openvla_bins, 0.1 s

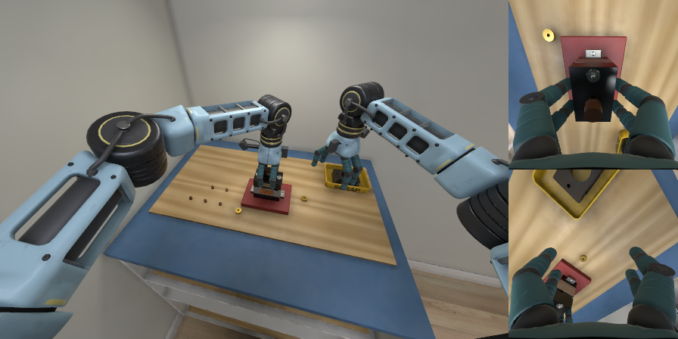R 239 6 568, -1 75 66, 51 57 -64, 100, tips 19 -58 131, 19 58 131, -19 58 131, -19 -58 131. L 46 25 598, 0 75 66, 23 -65 73, 50, tips 19 33 131, 19 -33 131, -19 -33 131, -19 33 131. Base. Camera 1385, 0 -74 -67

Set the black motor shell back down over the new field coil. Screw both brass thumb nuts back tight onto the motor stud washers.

128 128 128 128 128 128 229 128 128 128 128 128 128 128 128 128 128 128 128 128 128 128 128 128 128 80 128 128 128 128 128 128 128 128 128 128 128 128 128 128 128
